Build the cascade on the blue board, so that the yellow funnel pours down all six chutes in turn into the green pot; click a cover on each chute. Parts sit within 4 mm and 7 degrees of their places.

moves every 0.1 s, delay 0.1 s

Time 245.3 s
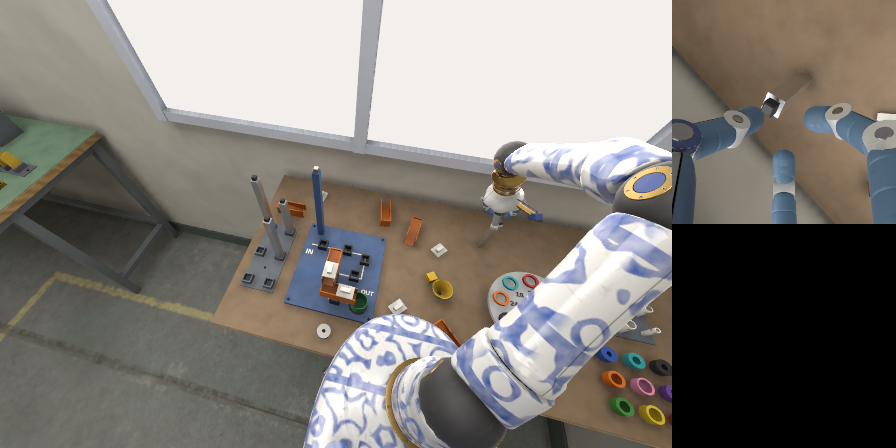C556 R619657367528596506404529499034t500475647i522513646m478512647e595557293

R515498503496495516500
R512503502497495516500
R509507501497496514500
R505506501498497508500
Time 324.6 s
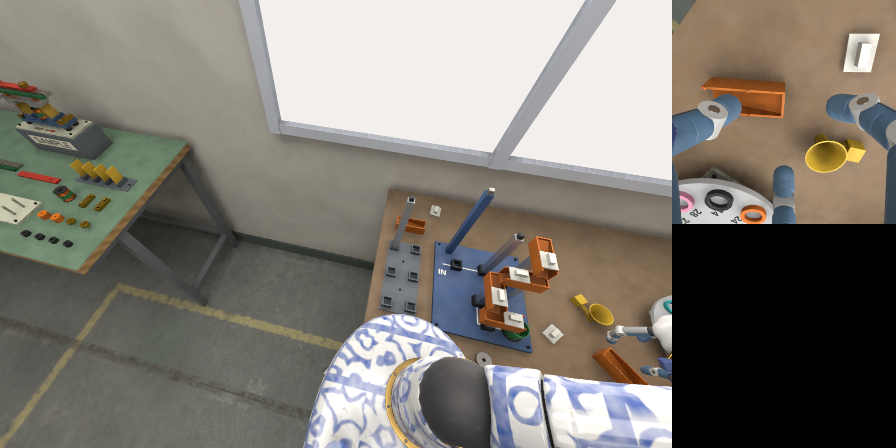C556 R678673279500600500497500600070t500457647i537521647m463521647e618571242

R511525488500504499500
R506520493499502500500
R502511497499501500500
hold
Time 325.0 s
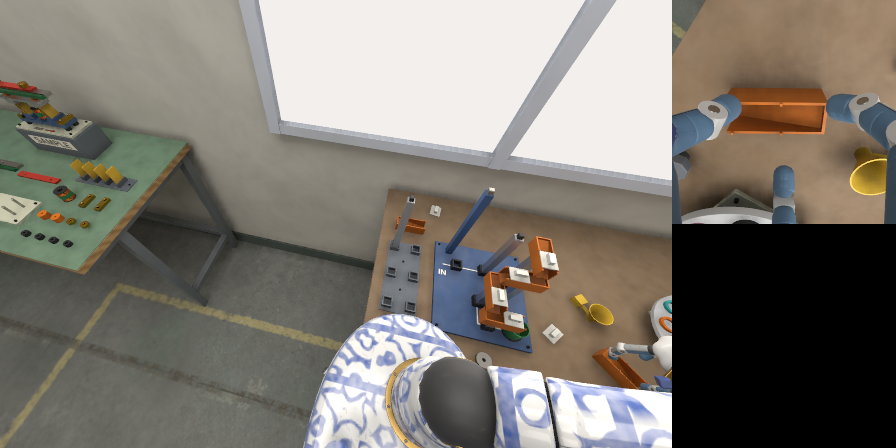C556 R682683274499600500502500600070t500457647i537521647m463521647e621578242

hold
hold
R501507502501500499500
R501515503501501499500
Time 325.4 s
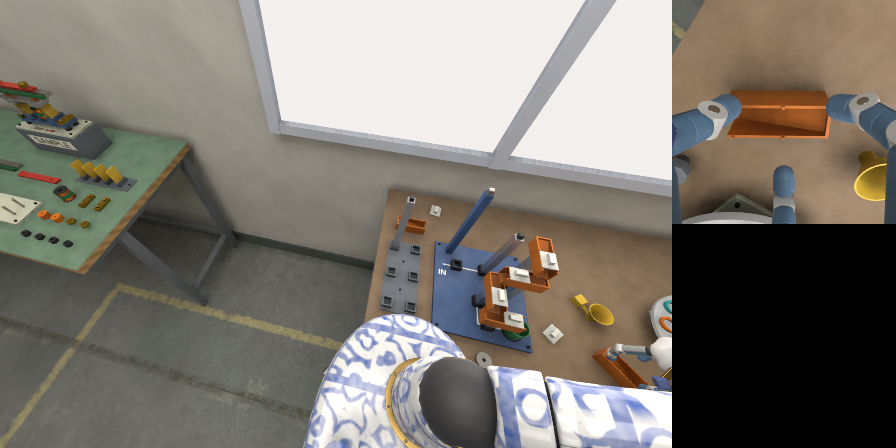C556 R682683274500600500502500600070t500457647i537521647m463521647e621577242

R500520502
R500521501
R500518500
R500513500
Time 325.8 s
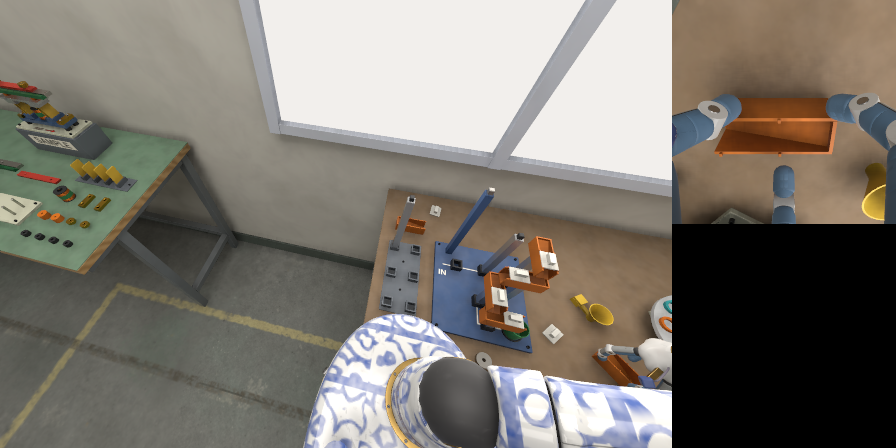C556 R682691275500600501503499600070t500457647i537521647m463521647e623582243

R499508500
hold
hold
hold
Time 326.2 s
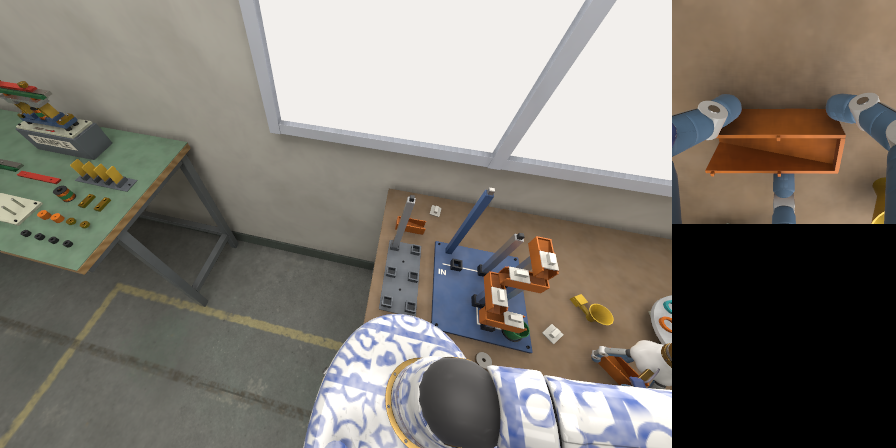C556 R682695275501600501503499600070t500457647i537521647m463521647e624584243

hold
Rt500503500i497499500m503499500
Rt500509500i492496500m508496500
Rt500513500i489494500m511494500
Rt500509500i493496500m507495500
Rt500505498i494496498m506496498
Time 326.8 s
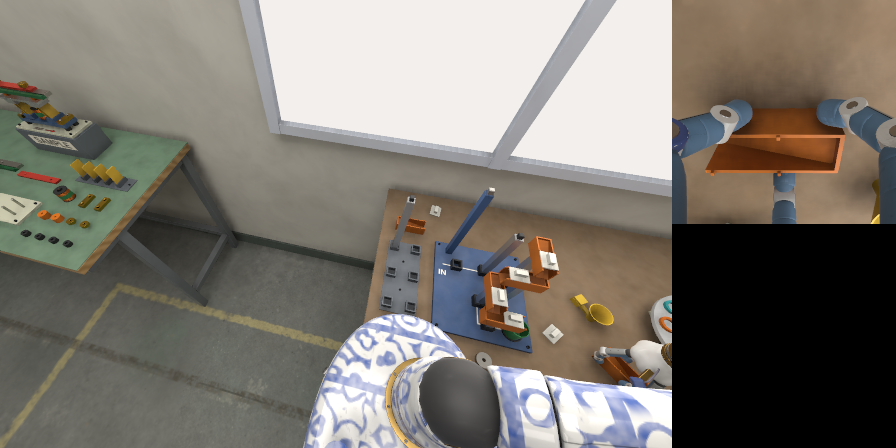C556 R682695275501600501503499600051t500468647i529517647m471517647e624584243

Rt500506498i492495497m509494497
Rt500506498i491495497m511494496
Rt500507498i491497497m511493496
Ri492499498m512493496
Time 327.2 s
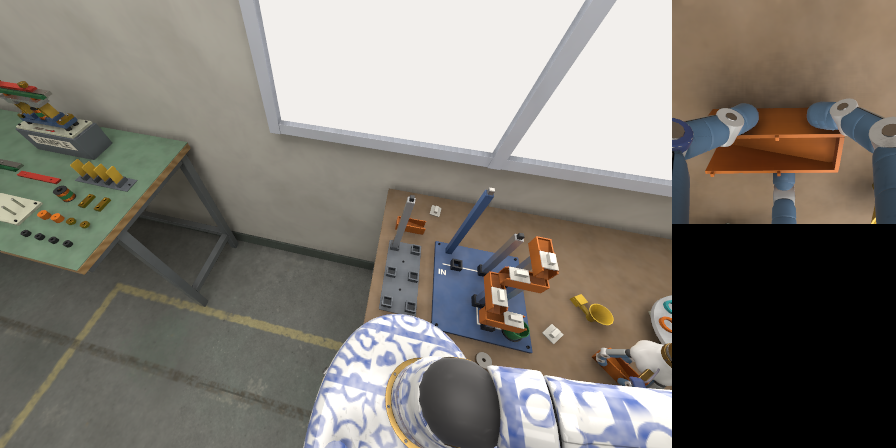C556 R682695275501600501503499600044t500471646i525512645m472516647e624584243

Ri493500498
R500497500i493501499m511493497
R500488501500499500500e498495495
R499476501500497500500i492501499
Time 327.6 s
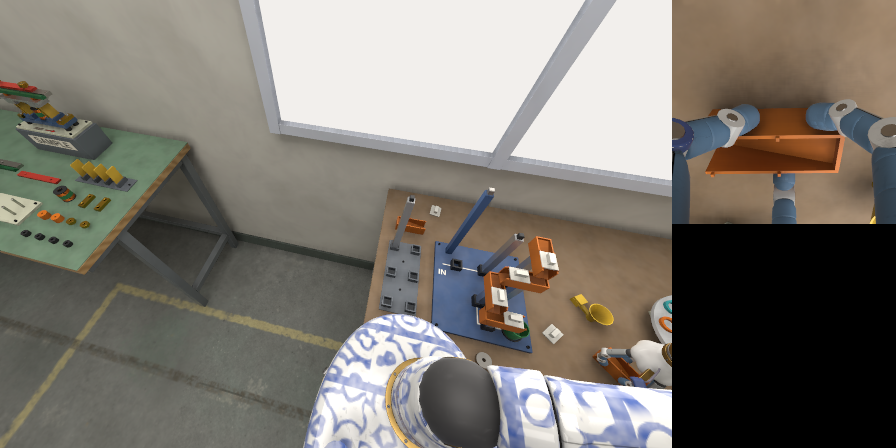C556 R682693275501600501502499600044t500472646i524513646m471517647e624583242

R496466503500495500500
R492460508500493501500
R487457514500491501500
R483456517500491500500i493497497m512493496
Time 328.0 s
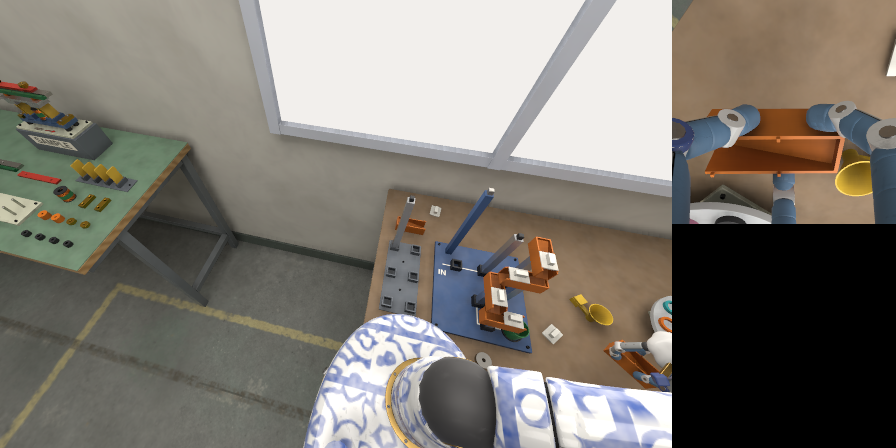C556 R679677278500600501492499600043t500472646i524513646m471517647e619573242

R479458521500490500500
R477461524500490501500
R475464527500490501500
R473465528500490501500e483479505
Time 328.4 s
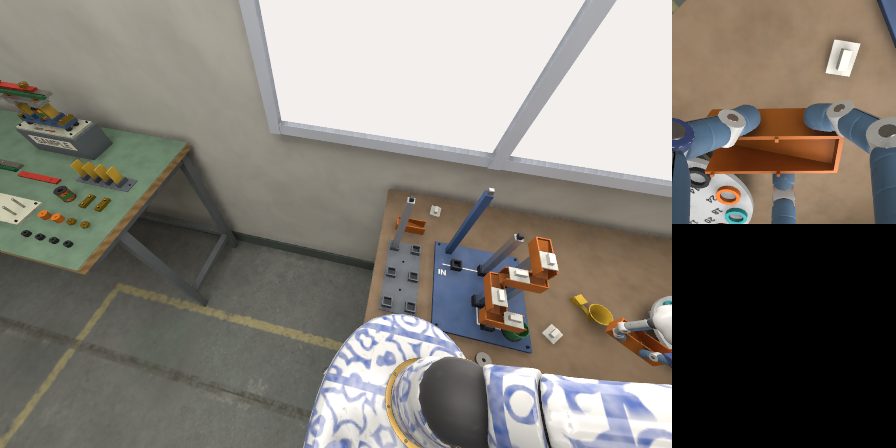C556 R670662287501600500479500598042t500472645i524511645m471516647e613563243

R472467529500491501500
R472468530500491501500t500505499i494500499
R471470531500490501500
R470471531501490501500
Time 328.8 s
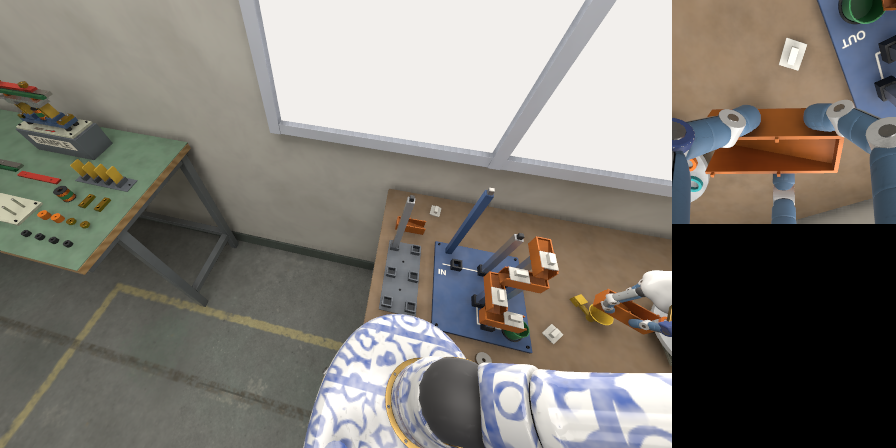C556 R658647299501600500465500594042t500472646i524511645m471517647e605553247

R470471531501490501500i493500498
R470472531500490501500
R469473532500490500500e487490510
R469474533500491500500
